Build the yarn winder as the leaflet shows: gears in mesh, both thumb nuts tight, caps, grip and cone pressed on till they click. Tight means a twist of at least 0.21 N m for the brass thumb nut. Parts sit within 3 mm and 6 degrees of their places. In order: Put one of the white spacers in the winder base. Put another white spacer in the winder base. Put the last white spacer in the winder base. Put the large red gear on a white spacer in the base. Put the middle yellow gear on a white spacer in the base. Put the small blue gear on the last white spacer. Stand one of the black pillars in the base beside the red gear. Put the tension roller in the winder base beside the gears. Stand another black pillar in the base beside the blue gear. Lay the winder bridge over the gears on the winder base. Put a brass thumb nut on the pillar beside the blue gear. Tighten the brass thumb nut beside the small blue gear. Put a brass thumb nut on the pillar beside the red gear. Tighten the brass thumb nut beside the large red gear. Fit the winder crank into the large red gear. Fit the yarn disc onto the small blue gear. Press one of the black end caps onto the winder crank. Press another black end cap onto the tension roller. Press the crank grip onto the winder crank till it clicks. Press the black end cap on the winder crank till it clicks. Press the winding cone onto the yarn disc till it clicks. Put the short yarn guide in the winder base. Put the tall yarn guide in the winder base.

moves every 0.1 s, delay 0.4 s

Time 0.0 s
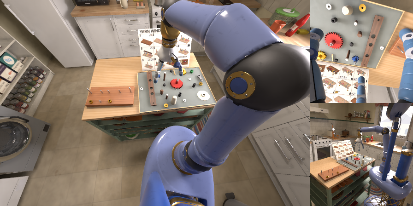C560 R515597355500600500401500517142t500418647i571541647m429541647e543528278

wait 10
R500497500
R500490500e500491500
R500482500e500482500
R500476500e500477500
R500475500e500478500
R500477500e500479500
R500483500e500479500
R500491500e500485500
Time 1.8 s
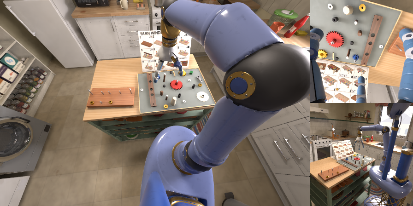C560 R515596355500600500401500517142t500418647i571541647m429541647e543529278

hold
hold
hold
hold
hold
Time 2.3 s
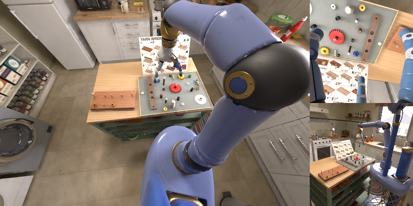C560 R515597355500600500401500517142t500418647i571541647m429541647e543528278

B503506509
B507516524
R498500501 B512528542
B516537556
B518542563
B518544565
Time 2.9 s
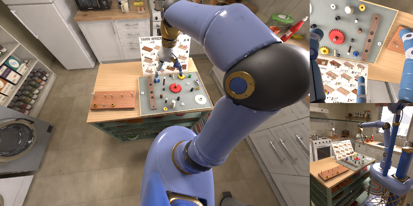C560 R515597355500600500401500517142t500418647i571541647m429541647e542528279

B516541560
B514533549
B509521533
hold
hold
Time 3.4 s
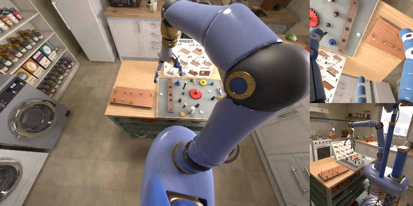C560 R515597355500600500401500517142t500418647i571541647m429541647e543528278

hold
hold
hold
hold
hold
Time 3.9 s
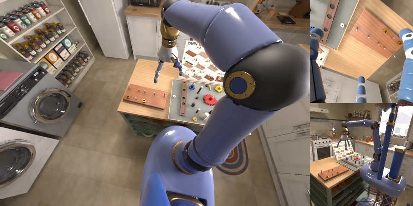C560 R515597355500600500401500517142t500418647i571541647m429541647e542528278

hold
R503502499t500503500i497498500m503499500
R508504497500501500500t500509500i493496500m507496500
R514507494500502500500t500512500i490494500m510494500
R518511492500503500500t500510500i491495500m509494500
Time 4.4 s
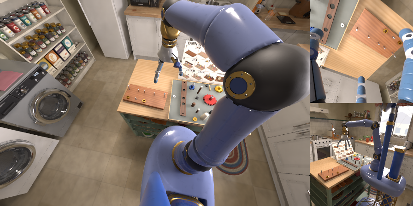C560 R515597355500600500401500517142t500418647i571541647m429541647e543528278

R523514491500504500500t500507500i491495500m509495500
R528516489500505500500t500506500i491495500m509495500
R531518487500505500500t500505500i491495500m509495500
R533519487500505499500t500506500i491495500m509495500
R533519487500505499500t500507500i491495500m509495500
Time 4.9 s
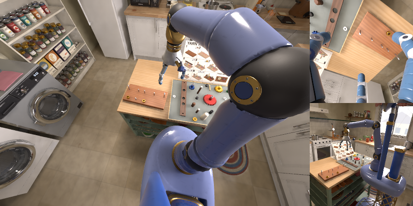C560 R521600352500600500402500520121t500431647i559534647m441534647e543527275

R533519487500506500500t500508500i491494500m509494500
R533519487500506500500t500508500i490494499m510494499
R532519487500505499500t500508500i490494495m510494495
R533519487500505499500t500508500i490494491m510494491
R532519487500505499500t500508499i489494487m511494487
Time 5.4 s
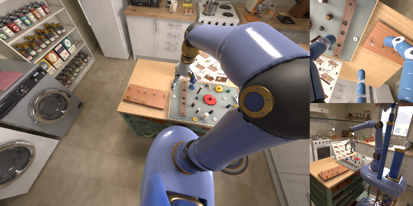C560 R538610346500600500404500529094t500441647i546527647m454527647e544526268

R533520487500505500500t500510495i490495490m510495490
R533519487500506500500t500511491i491495495m509495495
R532519486499506499500t500512488i491495499m509495499
R532519486499505499500t500512490i495497499m505497499
R533519487500505499500t500509494i496498499m504498499
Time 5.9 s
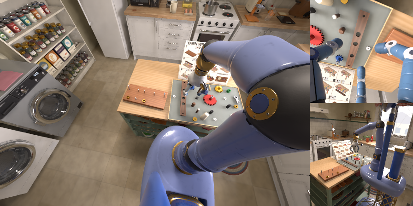C560 R553620340500600500407500537063t500453647i531518638m469518638e545525265

R533519487500505499500t500507498
R533519487500505499500t500505500i499499500m501499500
R532519487500506500500t500505500
R532520487500506500500t500498500i497498499m503498499
R532520487500505499500t500502500i500500501m501500500
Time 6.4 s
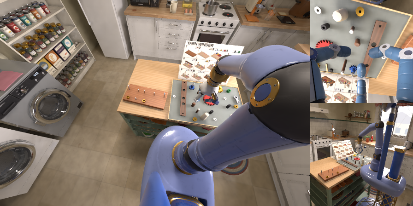C560 R572631332500600500412500547033t500472633i520512632m480512632e548526267

R532521487500505499500i501500500m500500501
R531521487500505499500m499501501
R530523488500505499500
R529524489500505499500
R527526490500504499500
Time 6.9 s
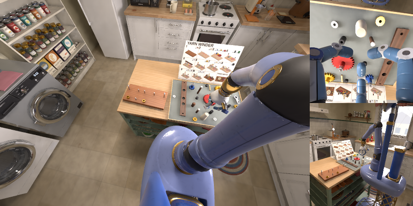C560 R589642326499600500416500555028t500476633i518510633m482510632e554527273

R523527491500504499500
R517525493i499500500
R511522495500502499500
R506517497
R502512499
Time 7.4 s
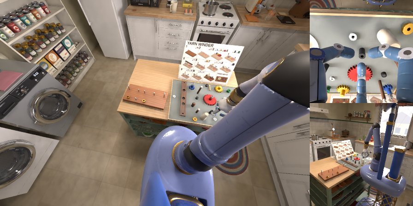C560 R604655320499600500421500562028t500478633i520511632m481511633e564531281

R501506500
hold
hold
hold
hold
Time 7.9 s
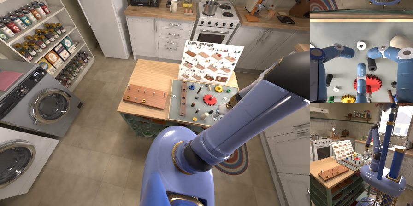C560 R609664318500600500423500564028t500478633i519511632m481511633e572535287

R500510498
R499521497
R500524498
R500520500
R500511500
R500504500
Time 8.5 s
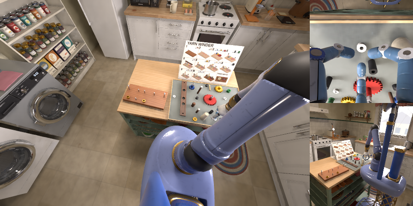C560 R609667318500600500423501564028t500478633i519511632m481511633e573536288

hold
hold
Rt500503500i498499501m503498500
Rt500505500i496498501m505497500
Rt500505500i496498500
Rt500504500i495497500m505497500
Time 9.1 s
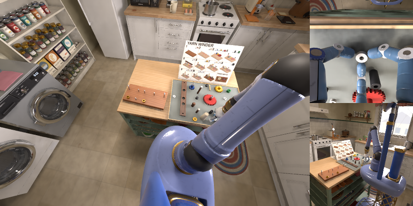C560 R609674318500600500423500564028t500478633i519511632m481511633e578540292

Rt500504500i495497500m505497500
Rt500502498i495497496m505497496
Rt500509493i486492488m514492488
Rt500515487i479488479m521488479
Rt500517487i478488480m522487479
Rt500516488
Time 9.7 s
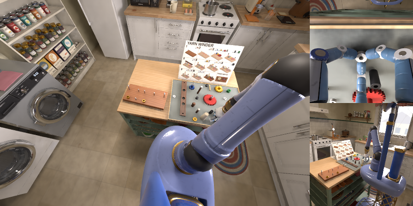C560 R609674318500600500423501564018t500483633i515509634m486508634e578540292

hold
hold
R499490500
R499479500
R496464501
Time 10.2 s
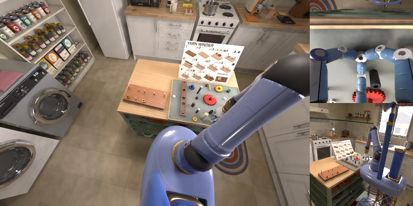C560 R609674318500600500423501564016t500484632i514508632m487508632e578540292

R490454504500500501500
R475454511500501501500
R461461518
R450474523500501500500
R444486525500501501500
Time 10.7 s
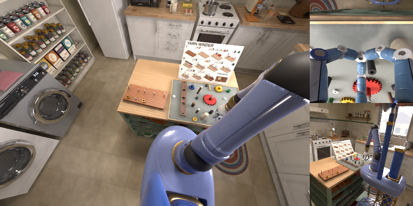C560 R607663318501600500423501564016t500484632i514508632m487508632e573536287

R442494526500502501500
R441497527
R441499527500501501500
R440499527500501501500
R441499527
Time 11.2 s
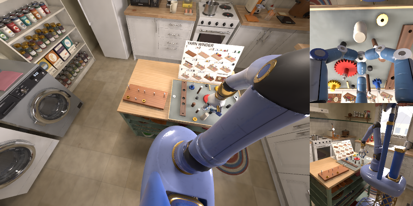C560 R588649327501600500424501565016t500484632i514508632m487508632e557528278

R440499526500501501500
R440499527500502501500
R440500527
R440500527501501502500
R440499526501501501500
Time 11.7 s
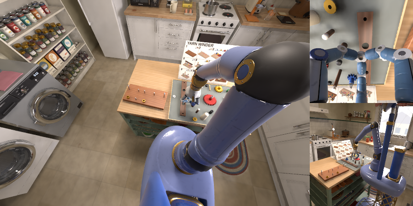C560 R554647341501600500426501567016t500484632i514508632m487508632e550529281

R441500526501501501500m521485479
R441503526501502501500
R445509525
R451515522
R466518515
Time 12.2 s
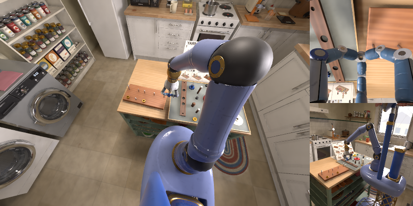C560 R524647355501600500427501569016t500484632i514508632m487508632e542533292

R482518508
R494512503
hold
hold
hold
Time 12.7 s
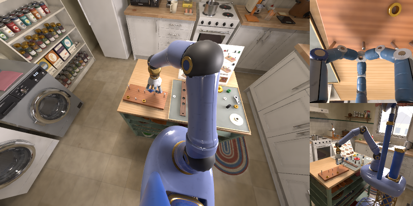C560 R500653365501600500428501570016t500484632i514508632m487508632e531542306

R501506502500500499500
R501511503499500498500
R501513502
R501511501
R500509500
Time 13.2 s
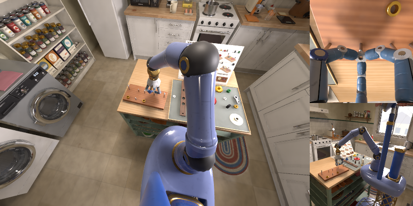C560 R499655365500600500428500570016t500484632i514508632m487508632e530543308

R500507500
R500504500
hold
hold
hold
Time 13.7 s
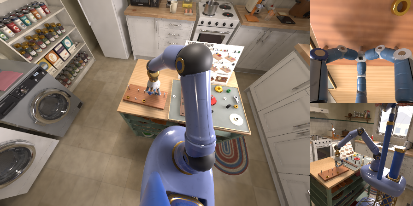C560 R500661366502600499428502570016t500484632i514508632m487508632e529546311

R500506500
R500513500
R500517500
R500515500
R500509500
Rt500512492i482491486m516488485
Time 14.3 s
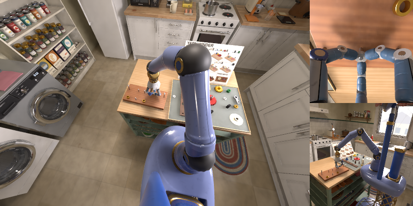C560 R500664366502600499428502570016t500484632i514508632m487508632e528547312

Rt500504498i493496496m506495496
Rt500499500i500500501m500501500
Rt500499500i501501500m499501500
Rt500498500i502501500m498501500
Rt500498499i502501499m498501499
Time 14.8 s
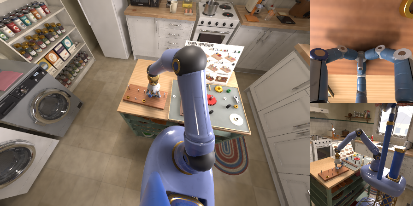C560 R500669366502600499428502570016t500484632i514508632m487508632e527550315

Rt500496499i504502499m497502499
Ri503502500m497502500
Rt500498500m497502500
Rt500500501
hold
hold
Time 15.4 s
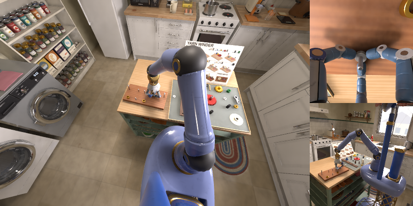C560 R500669366502600499428502570022t500480632i517510632m484509632e527550315

R501490500500500501500
R503478500501500502500
R511464499501497502500
R523457499500493501500
R540462499499487500500
R555474499499483499500
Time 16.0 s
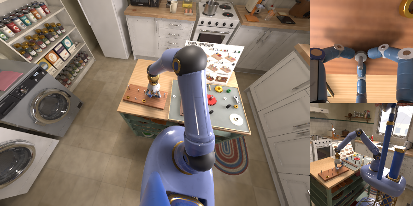C560 R500667366501600499428501570027t500478632i519511633m482511632e528549314

R563489500500481499500
R563502499500481500500
R553518499499483500500
R539531499499488499500
R522533500500493499500
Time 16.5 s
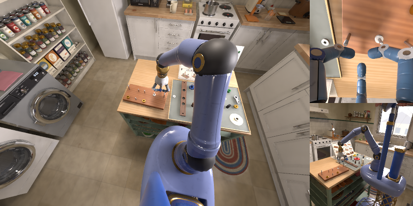C560 R515650366500600500418500557027t500478632i519511633m482511632e539539304

R509526500
R502515499
hold
R500500500
hold
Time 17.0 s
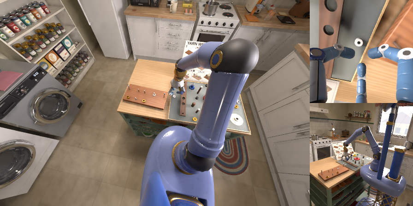C560 R539659366500600500406500534027t500478632i519511633m482511632e551541307

hold
hold
R501506500
R501512500
R501519501
R501521500
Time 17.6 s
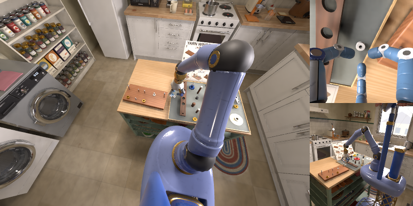C560 R539663366500600500406500534027t500478632i519511633m482511632e551543309

R501518500
R500513500500499500500
R500507500
hold
hold
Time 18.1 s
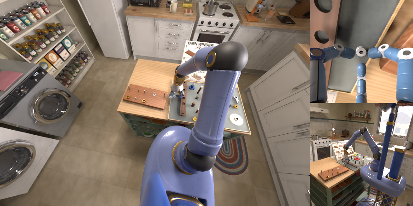C560 R540670366500600500406500534027t500478632i519511633m482511632e551546313

Rt500503500i498498500m502498500
Rt500505500i496497500m504497500
Rt500505500
Rt500504500i495498500m504498500
Rt500504500i495498500m504498500
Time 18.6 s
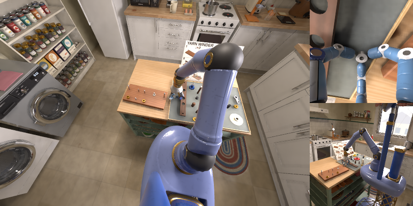C560 R540674366500600500406500533027t500478632i519511633m482511632e551548315

Rt500502498i495497497m504497497
Rt500508494i487492489m513492490
Rt500514488i479488480m520488481
Rt500516488i478488480m521488481
hold
hold
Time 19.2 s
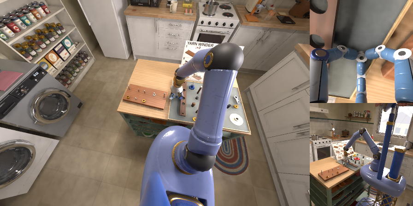C560 R540674366500600500406500533017t500484633i514508634m485508633e551548315

R500490500
R499477500
R494461500500502500500
R486452501500503500500
R469455503500507500500
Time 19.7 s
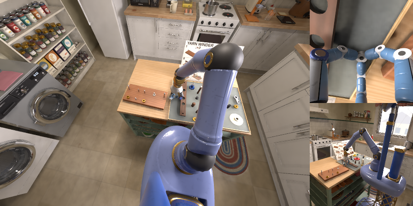C560 R540674366500600500406500533016t500484632i514508632m486508632e551548315

R451466504499510500500
R439481506499512500500
R435492506500513500500
R434500506500514501500
R433503506500514501500
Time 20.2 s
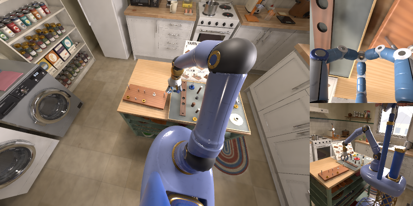C560 R531653367500600501408500540016t500484632i514507632m486508632e548540305

R437506506500514500500
R442508505501512500500
R457510503501509501500
R473511502500506501500
R489507502
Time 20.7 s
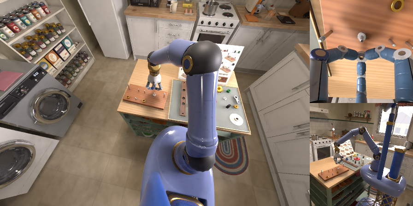C560 R497651369500600500421501561016t500484632i514507632m486508632e532544309

hold
R500500500501500501500
hold
hold
R501505500499500499500
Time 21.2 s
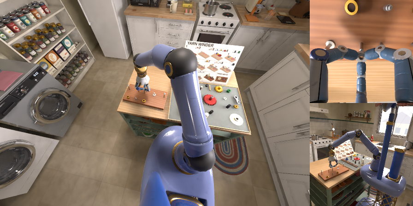C560 R481655371501600499429501570016t500484632i514507632m486508631e521551313

R501510501498500497500
R500512501
R500511501
R500509500
R500506500
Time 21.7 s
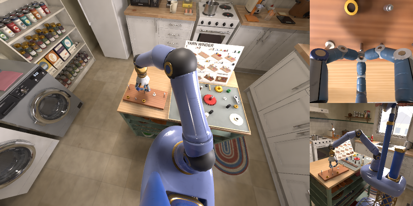C560 R481657371501600499429501570016t500484632i514507632m486508631e521551314

R500504500
hold
hold
hold
R500506500
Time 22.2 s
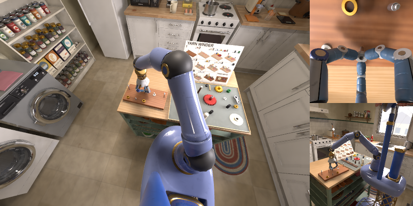C560 R481661371503600498429503570016t500484632i514507632m486508631e519555316

R500513500
R500517500
R500516500
R500509500
Rt500512491i482490486m516491488
Rt500504497i493496496m506497496
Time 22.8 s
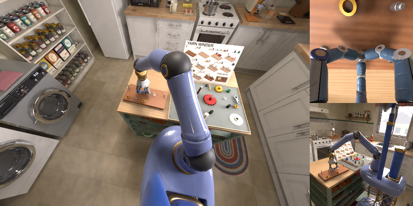C560 R481665371503600498429503570016t500484632i514507632m486508631e519556317

Rt500499500i500500501m499500500
Rt500498500i501501500m499501500
Rt500498500i502501500m498501500
Rt500498500i502501499m498501500
Rt500496500i504502500m497502500
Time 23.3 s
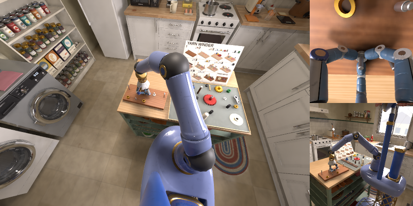C560 R481669371502600498429503570016t500484632i514507632m486508632e518558318

Ri503502500
hold
hold
Ri500501500m499501501
hold
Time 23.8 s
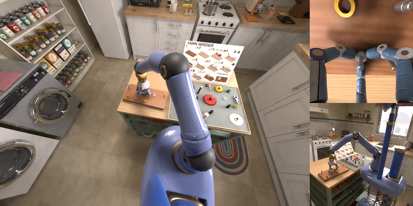C560 R481669371502600498429503570022t500480632i517509632m483509632e518558318

hold
R501491500501500501500
R503480500502500503500
R513468499
R526462498
R541466497
R554475496
R561486496
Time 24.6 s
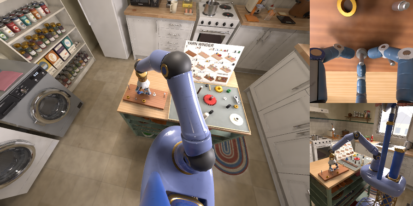C560 R481666371501600499429502570028t500478632i519511633m481511633e520555317

R564492496
R564496496
R564498496
R564499496
R564499496
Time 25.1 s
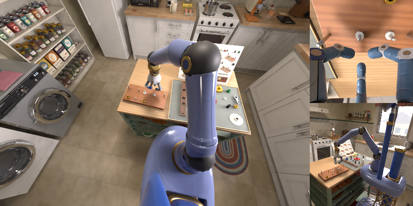C560 R503650370499600501429499570028t500478632i519511633m481511633e533543308

R563499496
R563498495
R564498495
R564499496e519501498
R564499496
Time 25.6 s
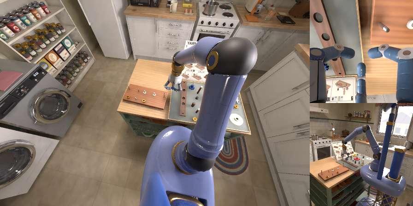C560 R537649368499600500429499570028t500478632i519511633m481511633e547538303

R563499496
R563498496
R564498496
R564499496
R563499496
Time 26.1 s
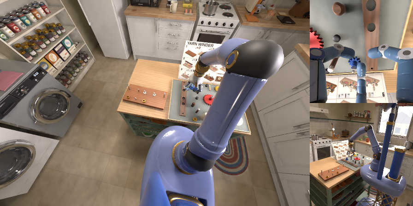C560 R570649366499600500429499570028t500478632i519511633m481511633e559538301

R563499495
R563500495
R563505496
R561512496
R552523497
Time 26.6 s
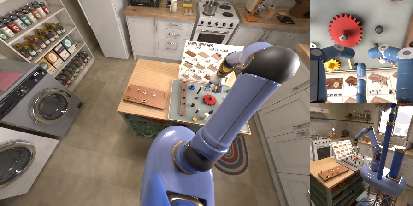C560 R603648364499600500429499570028t500478632i519511633m481511633e573543302

R541532497
R524532499
R509525500
R501513500
R499505500
